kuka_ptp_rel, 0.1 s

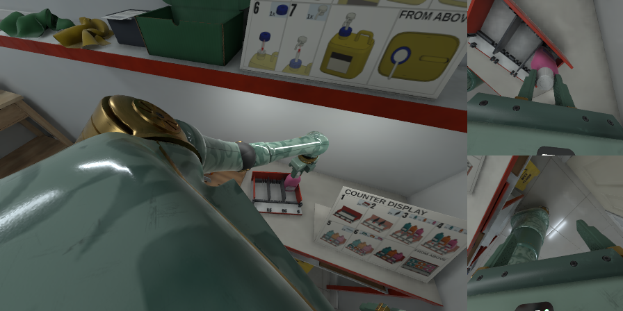R joints 17 43 -44 110 78 -110 81, 326 -249 187, 0 0 -100, 0 -100 0, 110. L joints 39 13 -30 57 62 -107 134, 510 225 171, 0 -1 -100, 99 -12 0, 31. Torso joints 619. Base. Head 57 51. Camera 54 63 791, 34 52 -78, 84 -55 0

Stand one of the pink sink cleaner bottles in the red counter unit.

R: PTP_REL {A1 -0.07, A2 0.07, A3 0.02, A4 0.09, A5 -0.02, A6 0.04, A7 0.01}
L: PTP_REL {A1 -0.05, A2 -0.02, A3 -0.02, A4 0.10, A5 -0.04, A6 0.00, A7 0.08}
L: GRIP(46.4)
